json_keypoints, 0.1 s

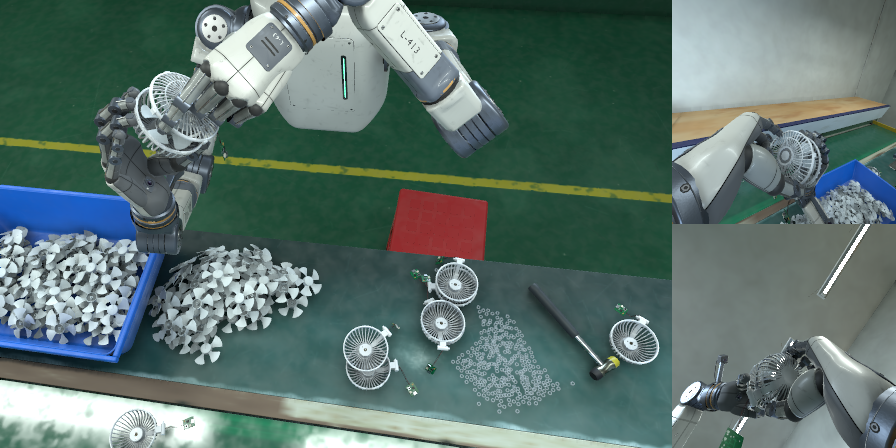R 433 -111 574, -14 74 65, 0 -66 75, 78, tips 14 4 125, 22 98 125, 4 97 125, -13 89 122, -28 91 108. L 428 -77 607, 13 -74 -66, -94 11 -32, 56, tips 15 2 125, 15 -94 126, 6 -45 65, -10 -41 58, -22 -41 53. Camera 797 164 1006, -50 -12 -86, -14 99 -5
{"right": {"points": [450.4, -199.9, 495.5, 433.1, -78.2, 536.9, 433.2, -142.9, 610.7], "thumb": [14.1, 4.4, 124.8], "index": [21.7, 97.9, 125.1], "middle": [4.2, 97.2, 125.4], "ring": [-12.6, 89.5, 121.8], "little": [-28.0, 91.4, 108.5]}, "left": {"points": [411.7, 11.9, 685.9, 392.2, -72.9, 595.0, 463.5, -81.5, 619.4], "thumb": [14.8, 1.8, 124.9], "index": [14.8, -93.7, 125.5], "middle": [6.2, -44.5, 64.8], "ring": [-10.2, -41.4, 58.0], "little": [-21.8, -40.9, 52.5]}}

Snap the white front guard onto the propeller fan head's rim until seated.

{"right": {"points": [450.2, -199.7, 495.6, 432.9, -83.0, 542.6, 433.0, -137.8, 605.2], "thumb": [16.6, 57.6, 110.9], "index": [19.5, 62.2, 124.0], "middle": [4.8, 77.5, 124.2], "ring": [-11.1, 84.2, 121.9], "little": [-28.0, 91.4, 108.7]}, "left": {"points": [407.3, 33.5, 705.0, 394.9, -52.1, 616.4, 451.9, -59.0, 635.9], "thumb": [14.9, -4.7, 125.7], "index": [15.0, -85.2, 126.2], "middle": [6.2, -44.8, 64.8], "ring": [-10.6, -41.7, 57.7], "little": [-21.4, -40.8, 52.8]}}
